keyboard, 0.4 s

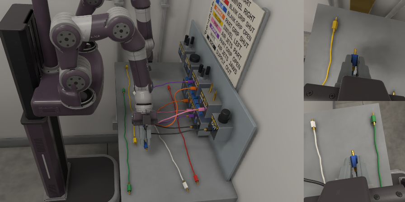R 49 799 672, 10 81 -57, -98 -2 -21, 15. L 17 796 1221, -6 86 50, 99 -1 13, 15. Base. Camera 888, 6 65 76, 100 -9 0

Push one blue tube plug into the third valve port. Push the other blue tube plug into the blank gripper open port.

R> a3 r47 w45 i6 q13 j2 x14 L> d6 r47 w10 k6 e15 x14
